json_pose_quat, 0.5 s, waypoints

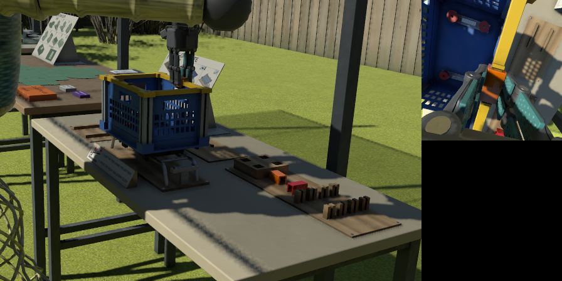R 662 -11 265, -1 -1 -100, 100 6 -1, 25. Base. Camera -112 -1554 562, 48 83 -27, 87 -49 5
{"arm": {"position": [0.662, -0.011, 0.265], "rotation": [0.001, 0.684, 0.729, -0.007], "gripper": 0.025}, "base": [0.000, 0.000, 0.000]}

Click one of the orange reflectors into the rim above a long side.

{"arm": {"position": [0.660, -0.011, 0.254], "rotation": [0.002, 0.684, 0.729, -0.006], "gripper": 0.000}}
